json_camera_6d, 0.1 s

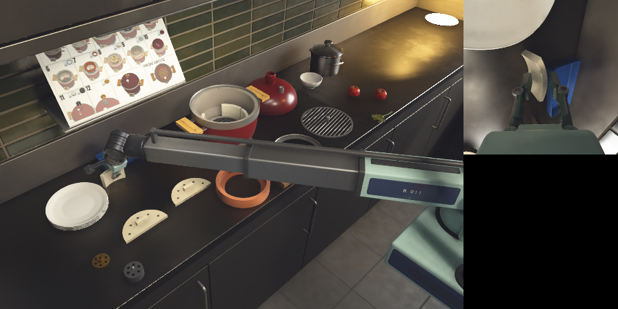R -432 58 1424, -35 39 85, -57 -81 14, 34. Base. Camera 1028, 0 -76 -65
{"arm": {"position": [-0.432, 0.058, 1.424], "rotation": [-0.749, 0.433, -0.501, -0.565, -0.812, 0.142], "gripper": 0.034}, "base": [0.000, 0.000, 0.000]}

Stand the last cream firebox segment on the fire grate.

{"arm": {"position": [-0.432, 0.059, 1.424], "rotation": [-0.749, 0.433, -0.501, -0.565, -0.813, 0.142], "gripper": 0.000}, "base": [0.000, 0.000, 0.000]}
